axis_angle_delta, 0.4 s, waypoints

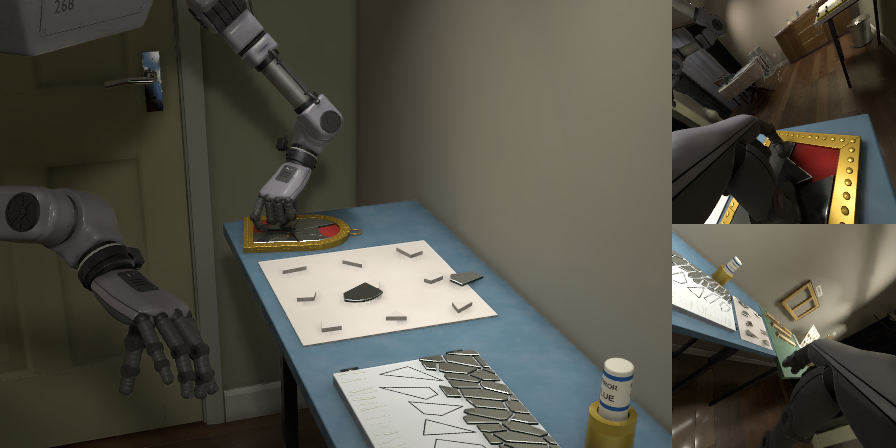R 331 -243 972, 25 -33 -91, 96 -1 27, 96, tips 15 -12 123, 26 105 124, 5 106 125, -16 106 122, -40 102 103. L 28 527 815, -1 -4 -100, 19 98 -4, 19, tips 16 -23 109, 23 -69 110, 5 -45 63, -12 -43 56, -28 -41 51. Base. Camera 906 -954 1539, -41 83 -38, 90 45 -1

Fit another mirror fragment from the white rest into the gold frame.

right position: 0.0 0.0 0.0
left position: -0.1 0.1 -0.4; rotation: 0.30 0.95 0.02 0.1; gripper: 0.4; thumb: 0.3 -1.8 -0.7; index: -0.1 1.8 -1.0; middle: 0.0 0.0 0.0; ring: 0.0 0.0 0.0; little: 0.0 0.0 0.0
base: 0.0 0.0 0.0
